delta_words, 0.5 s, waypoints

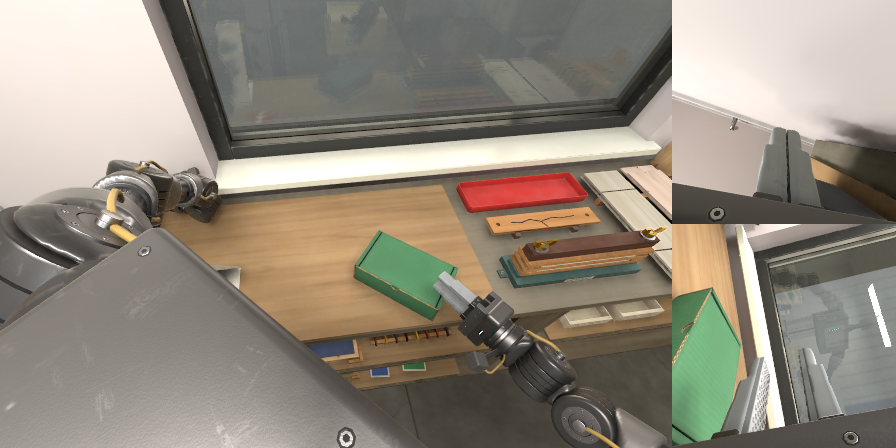R 214 563 294, -62 0 78, 0 -100 0, 26. L -554 633 638, -94 -2 34, 3 99 13, 0. Base. Head 38 52. Camera 743, 0 78 62, 100 0 0

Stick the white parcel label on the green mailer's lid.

R right 0 L right 2 up 41 near 14 tipaway 4 B500500500
